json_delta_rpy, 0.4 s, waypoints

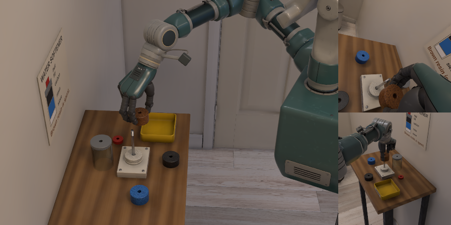R 520 56 145, -1 0 -100, 25 97 0, 41, tips 15 18 124, 24 73 125, 6 74 125, -10 42 56, -22 41 51. Base. Camera -75 1007 985, 38 -71 -60, -88 -47 0

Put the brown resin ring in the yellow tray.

{"arm": {"position": {"x": 4.1, "y": -79.3, "z": -54.6}, "rotation": {"roll": -0.1, "pitch": 0.1, "yaw": 0.1}, "grip": 0.27, "thumb": {"thumb_x": 0.1, "thumb_y": 13.1, "thumb_z": -2.0}, "index": {"index_x": -1.0, "index_y": -5.0, "index_z": -1.0}, "middle": {"middle_x": 0.0, "middle_y": -7.0, "middle_z": -2.0}, "ring": {"ring_x": -1.0, "ring_y": 2.0, "ring_z": -1.0}, "little": {"little_x": 0.4, "little_y": -0.1, "little_z": 0.3}}}
